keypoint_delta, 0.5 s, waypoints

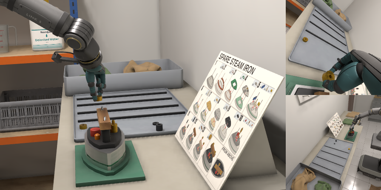R -141 301 1235, 0 100 1, 34 -1 94, 10, tips 13 23 104, 13 54 105, 6 38 53. Base. Camera 467, -1 24 97, 100 4 0

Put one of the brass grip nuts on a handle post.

R517494459507500508491501491t502515496i502485495m500500500
